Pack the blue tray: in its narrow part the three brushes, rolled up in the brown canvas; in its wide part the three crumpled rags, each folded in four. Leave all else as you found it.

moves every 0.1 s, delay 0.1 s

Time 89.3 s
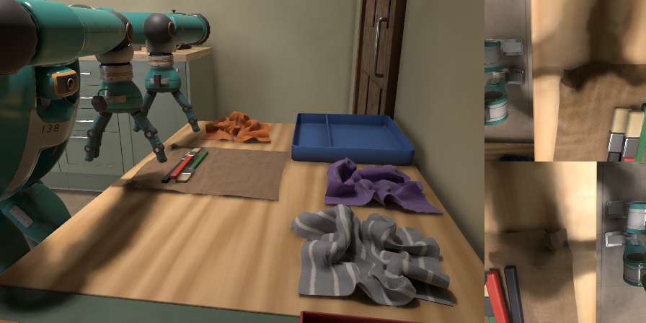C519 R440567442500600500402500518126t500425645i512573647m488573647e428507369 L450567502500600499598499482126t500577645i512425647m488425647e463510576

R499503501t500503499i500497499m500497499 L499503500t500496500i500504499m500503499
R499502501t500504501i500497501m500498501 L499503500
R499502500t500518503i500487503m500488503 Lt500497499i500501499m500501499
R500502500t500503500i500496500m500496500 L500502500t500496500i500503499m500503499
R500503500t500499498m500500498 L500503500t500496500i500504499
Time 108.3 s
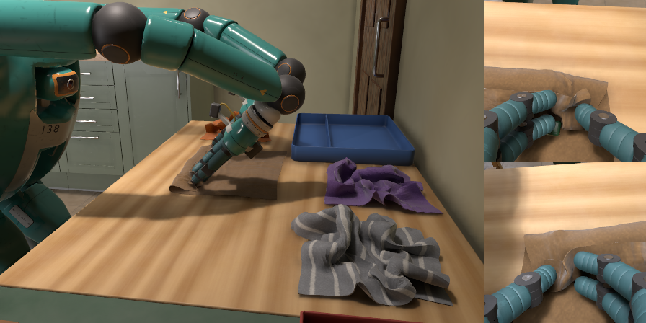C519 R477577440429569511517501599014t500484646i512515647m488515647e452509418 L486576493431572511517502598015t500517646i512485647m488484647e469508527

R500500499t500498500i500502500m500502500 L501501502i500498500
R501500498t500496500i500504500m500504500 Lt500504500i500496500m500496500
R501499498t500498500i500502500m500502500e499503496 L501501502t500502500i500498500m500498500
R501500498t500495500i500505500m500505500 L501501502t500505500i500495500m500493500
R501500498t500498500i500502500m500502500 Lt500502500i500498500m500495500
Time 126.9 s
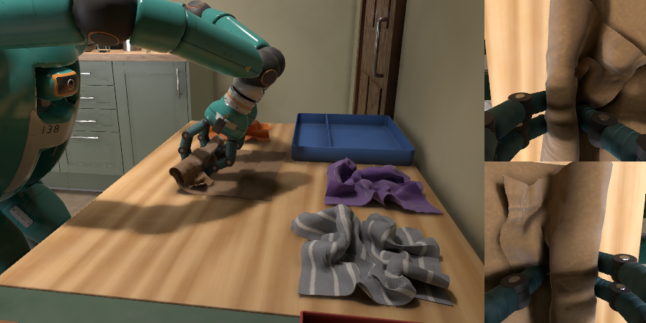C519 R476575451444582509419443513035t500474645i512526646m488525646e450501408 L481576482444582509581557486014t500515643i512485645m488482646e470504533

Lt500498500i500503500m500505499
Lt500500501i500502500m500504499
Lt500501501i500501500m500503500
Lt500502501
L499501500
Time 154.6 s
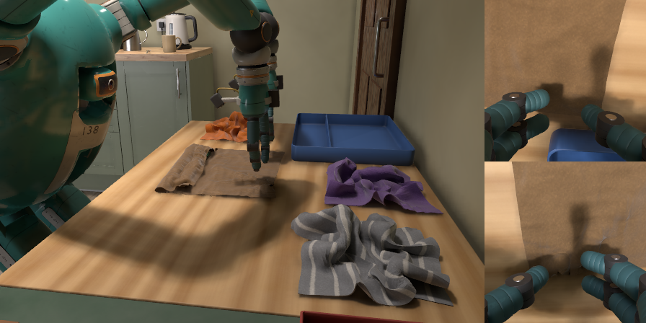C519 R506568435505600501516498599028t500476645i512522647m488522648e460473387 L514568485505600498516501599028t500523645i512478647m488478647e487472547

R505506501i500504500 L504506499500500502500
R504506501501500501500t500495500i500505500m500505500 L504506498t500505500i500495500m500495500
R503505500501500501500i500504500 L504506498500500501500
R503505500501500501500t500495500i500506500m500505500 L503506499500500501500t500505500i500494500m500494500
R504506501501500501500 L503506500500500501500t500504500i500496500
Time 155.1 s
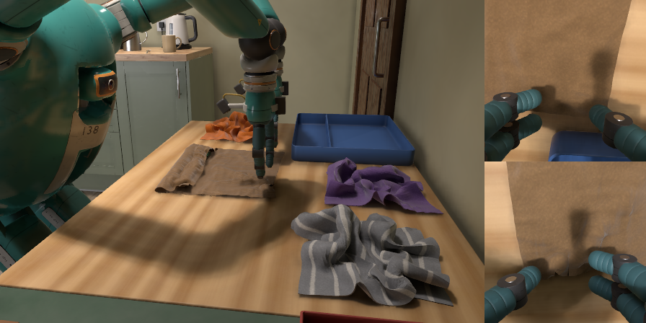C519 R509571435502600502516497599040t500470645i512528647m488528647e462476388 L516571484502600497516502599040t500529645i512472647m488472647e488476545

R503506500t500495500i500506500m500506500 L503506500500500501500t500506500i500494500m500494500
R503506500500500501500t500496500 L502506499499500501500
R502505500t500494500i500506500m500506500 L502506499t500506500i500494500m500494500
R501506500 L502506500500500501500
R501506500501500500500t500494500i500506500m500506500e502502502 L501506500t500506500i500494500m500494500
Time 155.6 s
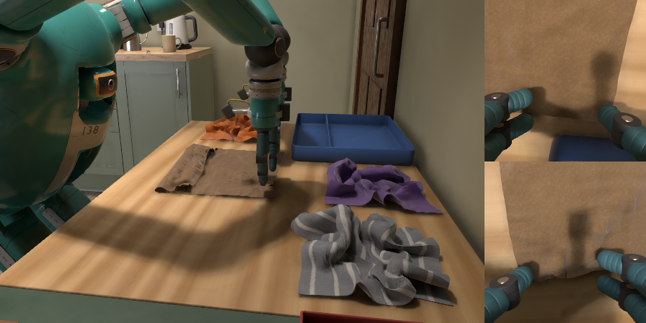C519 R510574436501600503516497599055t500463645i512536647m488535647e463479389 L517574484500600497516503599055t500537645i512464647m488465647e489479545

R501507500 L500506499t500504500
R501506500 L500506500
R500506500 L500506500
R500505500 L500506500499500500500e500500498
R500506500 L500507500
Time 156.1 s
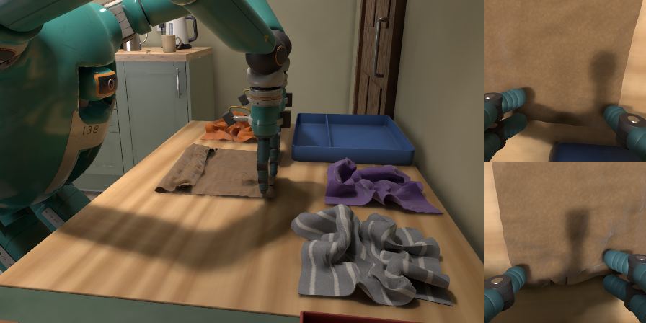C519 R510577436501600504516496599064t500459645i512540647m488540647e464481389 L517578483499600497516503599064t500541645i512460647m488460647e490481544

R500507500 L500506500
R500507500 L501506500
R500505500501500500500 L501505500
L500503500
hold
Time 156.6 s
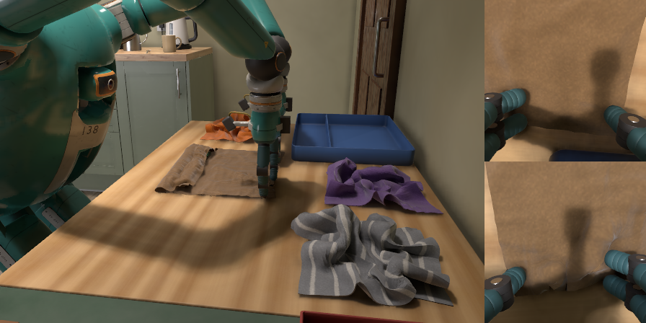C519 R510580436501600504516496599065t500458645i512540647m488540647e465482389 L517580483500600496516504599065t500541645i512460647m488460647e491482543

hold
R500503501t500502501i500498500m500498500 L500503499t500498500i500502500m500502500
R500503502t500509499i500494499m500494499 L499503498498501501500t500491499i500506499m500506499
R500503503502500500500t500503500i500498500m500498500 L499503497t500497500i500502500m500502500
R501503503t500513499i500491499m500491499 L499503497t500487499i500509499m500509499
R500503503503500500500t500503501i500497500m500497500 L499503497498500500500t500497501i500503501m500503501
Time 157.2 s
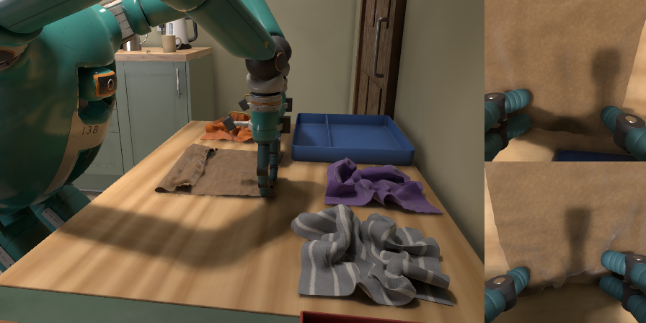C519 R510580436501600504517496599058t500462645i512537646m488536646e465482390 L517580483499600496517505599058t500538645i512463646m488463646e491482543

R500503503t500506500i500495500m500495500 L499503497t500494500i500505500m500505500
R500504504t500518496i500486497m500486497 L499503497498500501500t500485497i500512498m500512498
R500504504502500500500t500523494i500483496m500483496 L499504497t500496501i500505500m500505500
R500503503t500528490i500478494m500478494 L499503497498500501500t500500501i500501500m500501500
R500501502502500500500t500495503i500503502m500503502 L499502496t500496500i500505500m500505500
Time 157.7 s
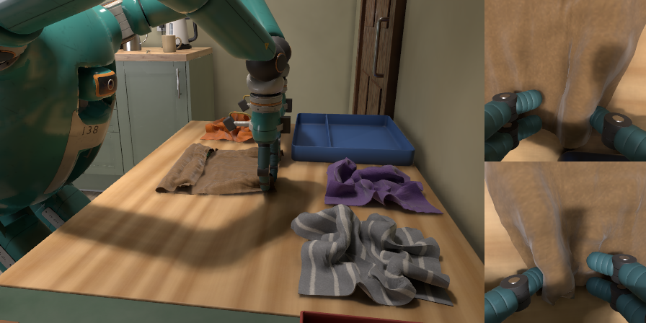C519 R511580438501600506517494598025t500480642i512522644m488522644e465483390 L517580481499600494516506598034t500525643i512474645m488474645e491483543

R501500503t500485506i500509504m500510504 L499503497t500499500i500502500m500501500
R501500503502500500500t500486507i500509504m500509504 L499504497498500501500t500491499i500507499m500507499
R500502502t500492504 L499503497t500501501i500500501m500500501
R500503501t500494503 L499503497t500491498i500508498m500508498
L499503498499500500500t500502502i500499501m500499501
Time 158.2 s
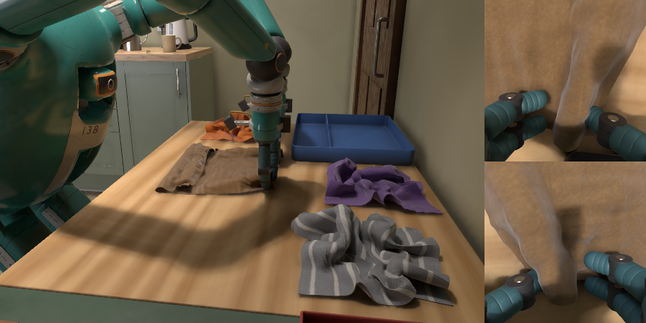C519 R511580440502600509517491598027t500479644i512524646m488524646e465484389 L517580480499600492516508598027t500522644i512478646m488478646e491483543

Rt500494502 L500503499t500496500i500504499m500504499
Rt500494502 Lt500506503i500497501m500497501
Rt500493502 Lt500507503
Rt500495502 Lt500506503i500499501m500499501
Rt500500501i500499500m500499500 L500503501t500501501i500501500m500501500
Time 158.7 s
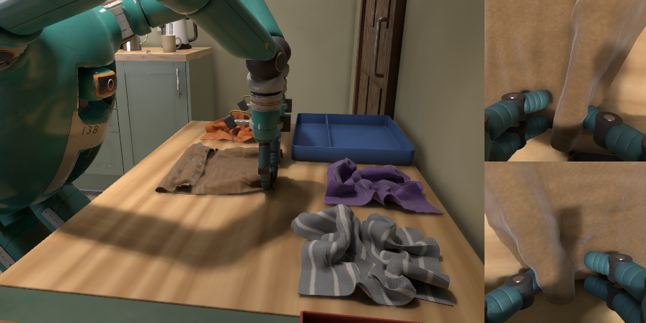C519 R511580440502600509517491598029t500478645i512524646m488523646e465484390 L517580479499600491516509598024t500520644i512479646m488478646e491483543

R500504497498500501500t500507498i500493498m500493498 L500503502502500500500t500496499i500505499m500505499
R499503497497500501500t500502500i500496500m500496500 L501502503503500500500t500500501i500501500m500501500
R499501498497500501500t500499501i500500501m500500501e502496507 L501501503503500500500t500493498i500507498m500506498
R500500498497500501500t500506499i500495499m500495499 L500500502503500500500t500500502i500502501m500502501
R500500498497500500500t500501501i500497500m500497500 L500499502503500500500t500496499i500505499m500505499
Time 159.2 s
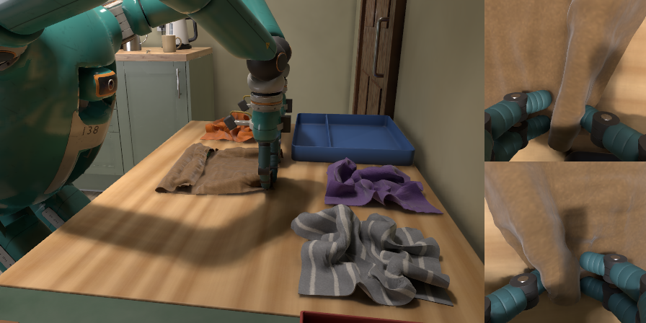C519 R511580439501600505517495598021t500482644i512520646m488520646e466483391 L517580480499600495516506599018t500516644i512482646m488481646e491483542

R500499498498500500500t500502501i500496500m500496500 L500499501503500499500t500487495i500511497m500511497
R500499499498500500500t500501502i500497501m500497501 L500499501t500474486i500521491m500521491
R500499499t500503501i500497501m500496501 L500499501501500500500t500475485i500521490m500521490
R500499499499500500500t500504500i500496500m500496500 L501499501501500500500t500482490i500517493m500516493
R500500499499500501500t500504500i500495500m500495500 L500500500501500500500t500482489i500517492m500516493
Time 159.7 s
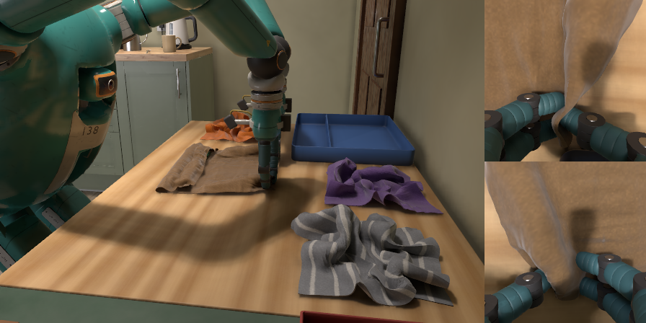C519 R511580438500600501517499599013t500485646i512515647m488515647e466482393 L517580481500600499516501599000t500504639i512492643m488493643e491482540

Rt500506497i500495498m500495498 L500500500501500500500
R500500500t500517491i500487494m500486494 Lt500481488i500518491m500517492
Rt500525486i500481491m500480491
Rt500522487i500483492m500481491
Rt500522486i500482491m500479489 Lt500480488
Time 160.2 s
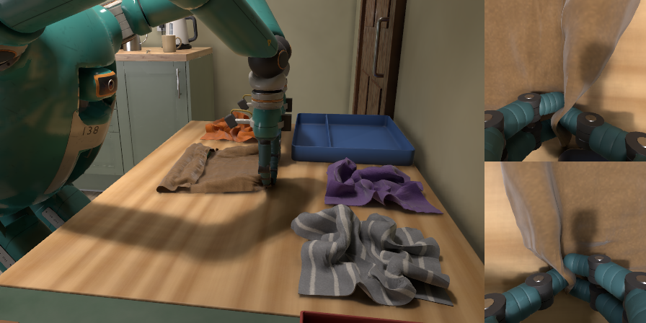C519 R511579438500600500517500599000t500496642i512507644m488508645e466482393 L517580481500600500516500599000t500504640i512492644m488493643e491482540

Rt500522486i500481490m500478488
Ri500480490 Li500519491m500518491
hold
Lt500480487i500520490
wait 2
R499497500 L500496501
R499493500 L499493501
R498491500 L498491501e497491501
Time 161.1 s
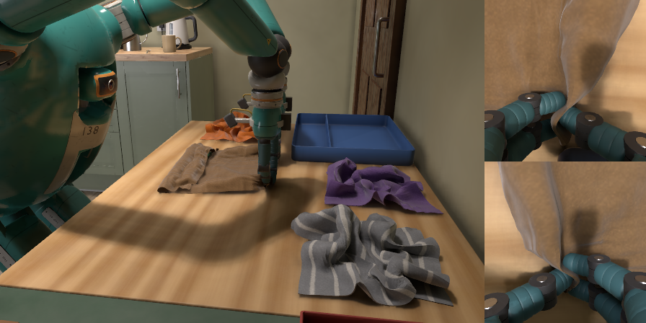C519 R511578438500600501517500599000t500498641i512506644m488508645e466481393 L517579481500600500516500599000t500503641i512492644m488493644e491482540

R497491499 L498490501
R497490499499500499500 L497489501
R496490500 L496490502500500499500
R495489500500500499500 L495489502500500498500
R493489500500500498500 L494488502500500498500
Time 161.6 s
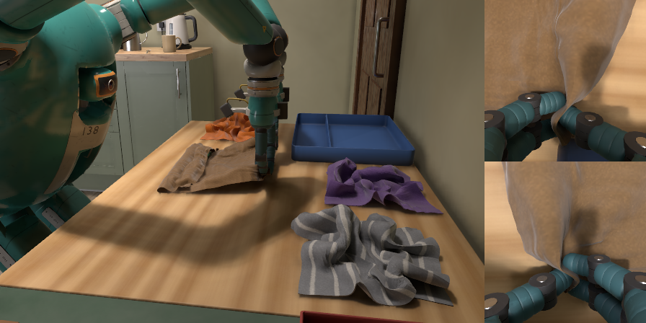C519 R509573438501600500517500599000t500498641i512506644m488508645e464478392 L515573482501600500516500599000t500503641i512492644m488493644e489477541

R492488500499500497500 L493488502500500497500
R491487500499500497500e492485498 L491488502500500496500
R490487501499500496500e491483498 L490487503499500496500
R489487501499500495500e490483497 L489486503499500496500
R487486501499500495500 L489486503499500495500
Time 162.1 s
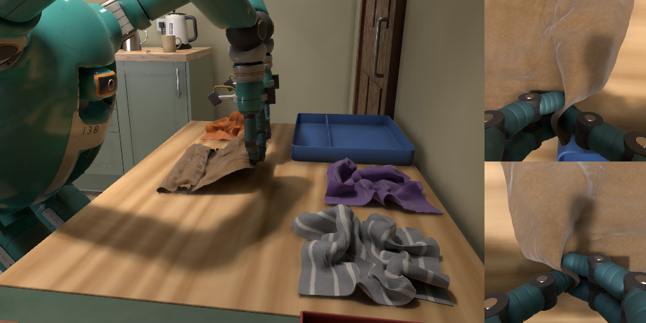C519 R504566439508600499516500599000t500498641i512506644m488508645e460471390 L511566483508600498517500599000t500503641i512492644m488493644e486471544

R486486501499500495500 L487486503499500494500
R485485501499500494500e488489492 L485485504499499493500e491486509
R484484501499500493500e488492489 L485484504499499493500e492489511
R483483501498500492500e487491490 L484483504499500493500e492489510
R485485501498500493500e489493492 L485484503500500493500e493491510
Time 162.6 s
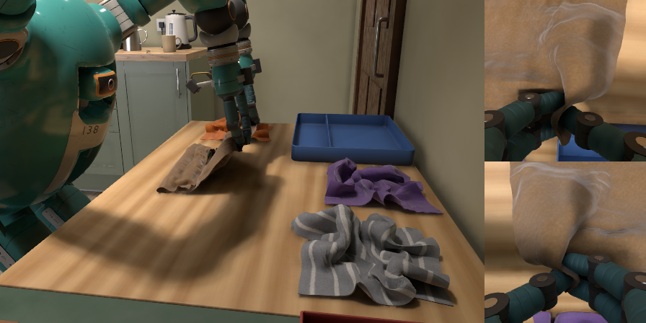C519 R497558440519598498516499599000t500498641i512507644m488508645e454464386 L504558484519598496516501599000t500503641i512492644m488493644e482463549

R491491500 L491491503500500496500
hold
R500500499500501500500 L501500501
hold
hold
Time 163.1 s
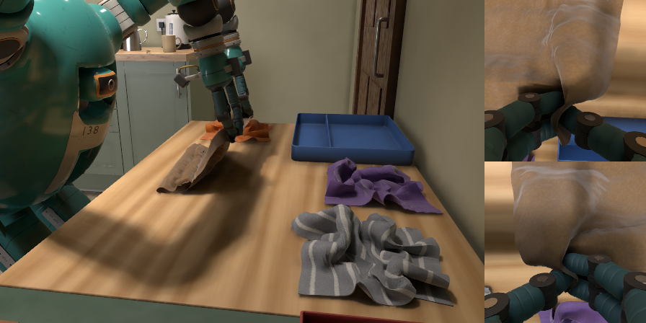C519 R494555440525597497516499599000t500498641i512507644m488508645e451462384 L501555484524597495517500599000t500503641i512492644m488493644e479461552

hold
R501501499 L502501501
R502501499 L503501501 B498500500
R503501498 L503501500 B497500500
R503500498 L504500500 B496500500
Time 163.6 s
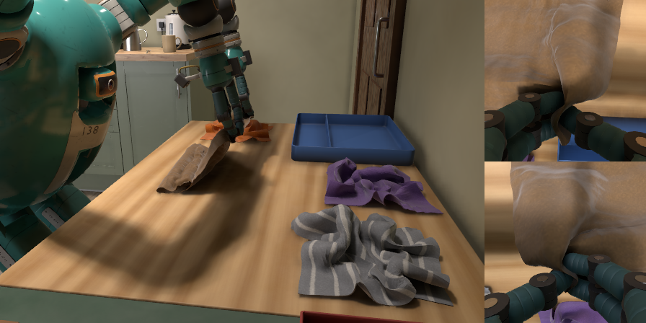C519 R494555440524597497516499599000t500498641i512507644m488508645e451462384 L501555484524597496517500599000t500503641i512492644m488493644e479461552

R505500498 L506500500 B494500500
R507501498 L507501500 B493500500
R508501498 L507500500 B492500500
R509501497 L509500499 B491500500
R510501497 L510501499 B490500500
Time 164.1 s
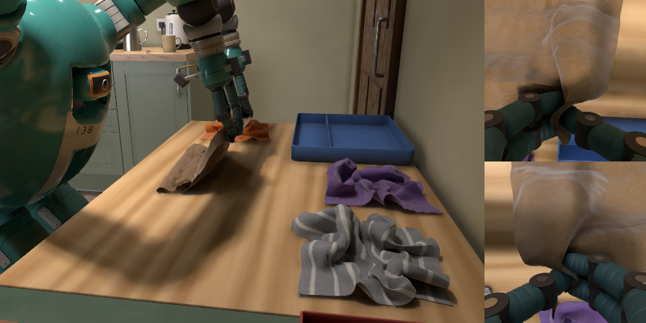C519 R494555440524597497516499599000t500498641i512507644m488508645e449463385 L501554484524597496517500599000t500503641i512492644m488493644e477462552

R510500497 L511501499 B490500500
R512500497 L512500499 B489500500
R513501497 L513500499 B488500500
R513501497 L514500499 B486500500
R514500497 L515501499e502502495 B485500500
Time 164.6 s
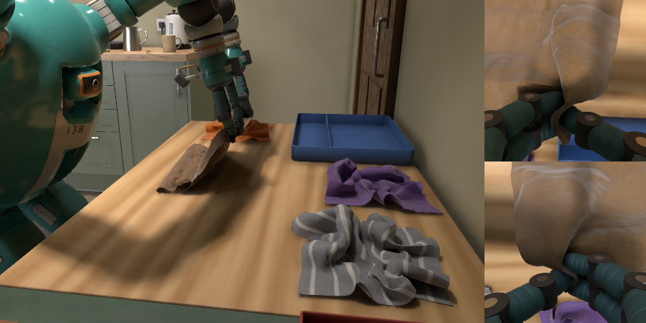C519 R494555440524597497516499599000t500498641i512507644m488508645e444465386 L501554484524597496517500599000t500503641i512492644m488493644e472464552

R515500497 L515501499 B485500500
R516501497 L516500498 B485500500
R516502496 L517501498 B484500500
R516501496e505503505 L517501498 B484500500
R516500497e505502506 L516500498 B484500500
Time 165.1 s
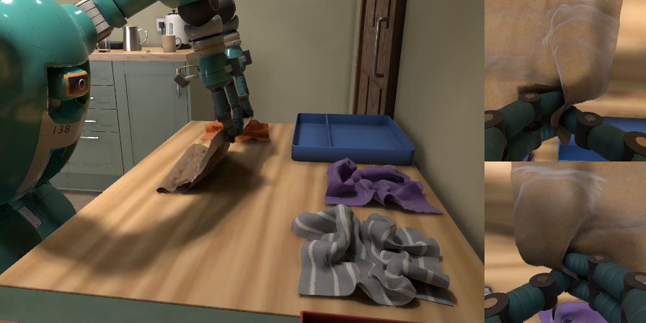C519 R494555440524597497516499599000t500498641i512507644m488508645e439467389 L501555484524597496517500599000t500503641i512492644m488493644e466466551

R518500497 L517500498 B483500500
R518501496 L518501498 B483500500
R517501496 L518501498 B483500500
R517501496 L518501498 B483500500
R518501497 L518500498 B482500500
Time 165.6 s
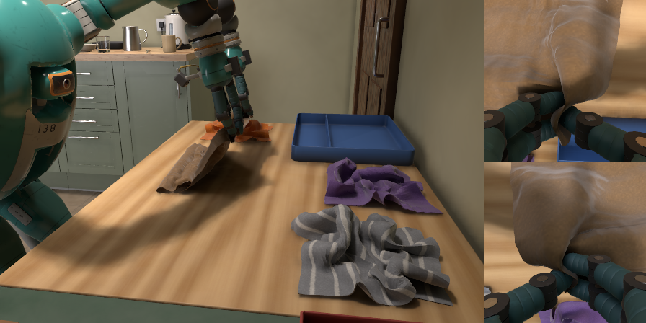C519 R494555440524597497516499599000t500498641i512507644m488508645e433470392 L501555484524597496517500599000t500503641i512492644m488493644e459469550

R517501497 L517500498 B483500500
R517501496 L517500498 B483500501
R517501496 L517501498e503505491 B483500501
R517501497e505503508 L517501498 B484500500
R516500497e505503508 L516500498 B485500499
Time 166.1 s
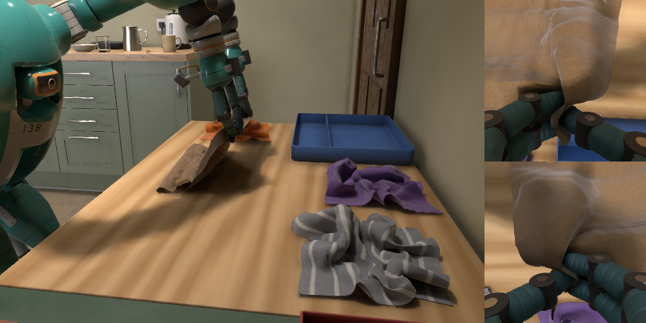C519 R494555440524597497516499599000t500498641i512507644m488508645e427473397 L500555485524597496516500599000t500503641i512492644m488493644e452472549

R516500497 L516501498 B485500500
R515501497 L516501498 B485500500
R513501497 L514501499 B486500500
R513500497 L513500499 B487500500
R513501498 L512500499 B488500500
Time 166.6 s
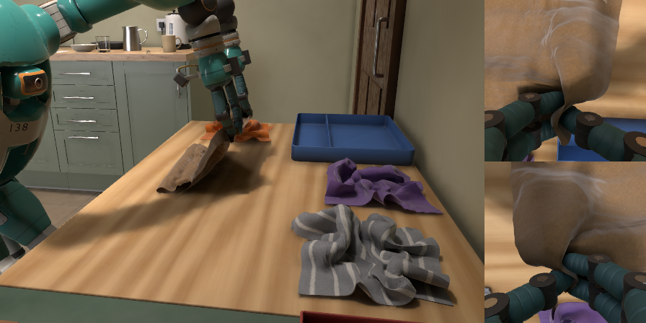C519 R494554440524597496516499599000t500498641i512507644m488508645e422476401 L500555485524597496516500599000t500503641i512492644m488493644e446476546

R512501498 L512501499 B489500500
R510500497 L511501499 B490500500
R509500498 L510500499 B491500500
R508501498 L508500499 B492500500
R507501498 L507501499 B493500500
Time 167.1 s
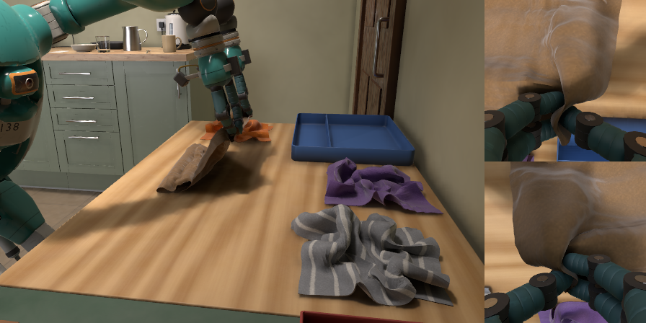C519 R494554440524597496516500599000t500498641i512507644m488508645e418479405 L500554485524597496516500599000t500503641i512492644m488493644e441479544

R506501498 L506501499 B494500500
R505501499 L506501500 B495500500
R504500499 L504500500 B497500500
L503500500 B498500500
R502501499
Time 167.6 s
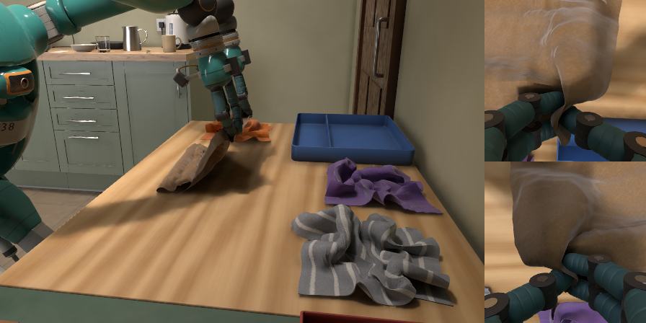C519 R494554440524597496516499599000t500498641i512507644m488508645e416481407 L500555485524597496516500599000t500503641i512492644m488493644e439481543

hold
hold
R500500500
R496497501500500498500 L496498501500500498500
R488493502499500496500 L488493502499500496500
R482490502499500494500 L483489503499500494500
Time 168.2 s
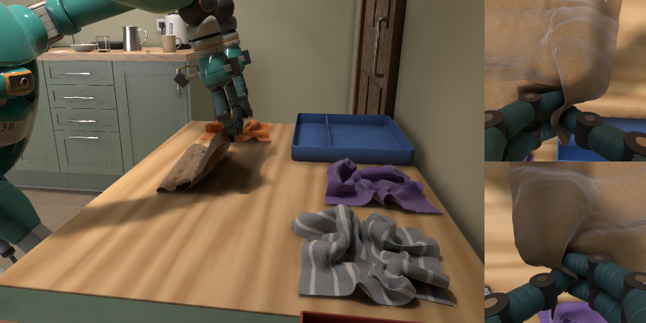C519 R493554440525597496516499599000t500498641i512506644m488508645e416481407 L500555485525597496516500599000t500503641i512492644m488493644e438481543

R480490502498500493500 L481490504499500493500
R480492502498500492500 L481492503499500492500
R481493503499500492500 L481493504499500492500
R481494503499500492500e487482492 L481494504499500492500e490481511
R480496502498501492500e488483495 L481496504498500492500e490482509
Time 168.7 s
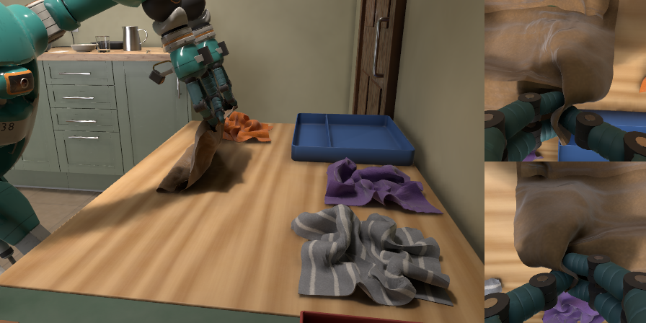C519 R484550442538592494516500599000t500498641i512506644m488508645e409471399 L490550486538592494517500599000t500503641i512492644m488493644e434471552

R480497502498501492500e489486495 L480497504498500492500
R480499503499500492500e490489494 L480499504499500492500
R480500502499500492500 L481500504499499491500e495492507
R480501502498500491500 L481502504499499491500e499500509
R479503503498500491500 L480503504499500490500e501504509
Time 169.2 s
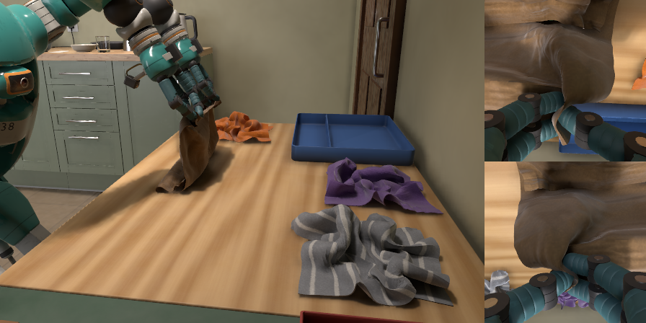C519 R474548444552585492517500599000t500498641i512507644m488508645e403464396 L480548488552585491517500599000t500503641i512492644m488493644e430463556

R478505503498500490500t500521486e499507492 L479504505499500490500e501503505
R478506503498500489500e502512491 L479505504498499489500e501501500
R479507502498501489500 L480507504498499489500
R480507503498501489500 L480508504499500489500
R480508503498500489500 L480508504499500489500t500480487
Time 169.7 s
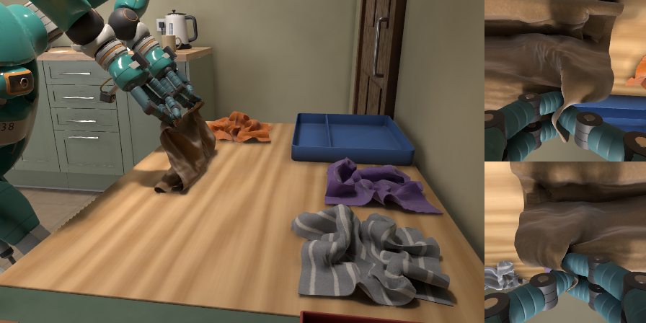C519 R462550445568573489516500599000t500498641i512507645m488508645e403466394 L469550490567573489517500599000t500503641i512492644m488493644e430464558

R481509502498500490500 L481508504498500489500
R482510502498500490500 L483509504498499489500
R484510502498501490500 L485509503498499490500
R486510502498501490500 L486510503499500490500e508514479
R487510502498500490500t500521486 L487511503499500490500e508516477
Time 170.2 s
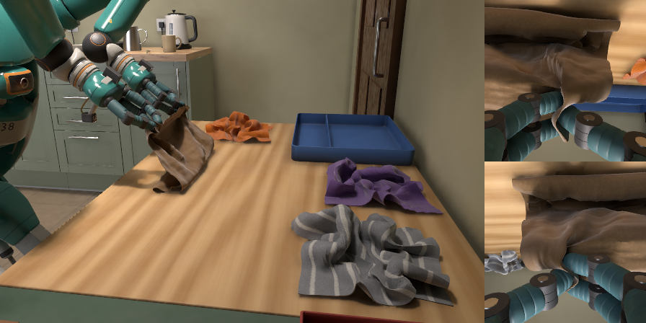C519 R453554447580558487516500599000t500498641i512507645m488508645e409473398 L460554491580558486517500599000t500503641i512492644m488493644e434470551

R487512501498500490500 L487512503499500490500m500519491e508520475
R488513501498500491500 L488513502499499491500
R489514502498500491500e516524522 L489513502499499491500
R489515501498501491500 L490514502498500490500
R490516501499501491500 L490515503498500490500
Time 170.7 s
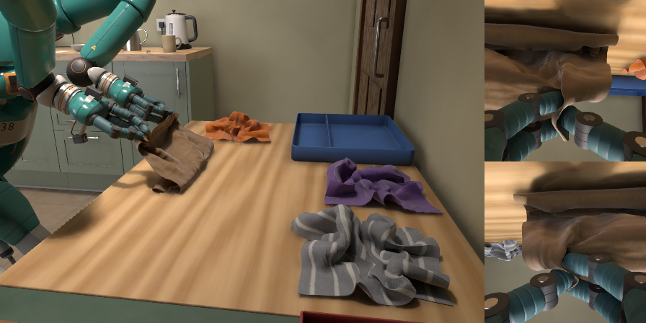C519 R447560448589542485516500599000t500498641i512507645m488508645e417484407 L453560492589543485516500599000t500503641i512492645m488493644e438481538

R491516501499500491500 L491516502498500491500m500519490
R491518501498500491500e511521538 L492517502499500491500e500529474
R494514501498500493500e508504550 L494513502499500493500e497519475
Ri500479489e503497532 L498506501e497507486
R500501499500501499500
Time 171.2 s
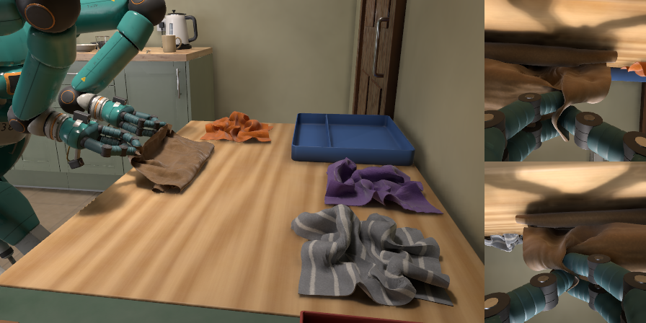C519 R442568449595527485516500599000t500499641i512507645m488508645e423496424 L449567493595527484517500599000t500503641i512492645m488493644e439496525

Rm500477488
hold
hold
R498503500500500502500 L498503501501499502500
R496505500500500504500 L496506502501499503500
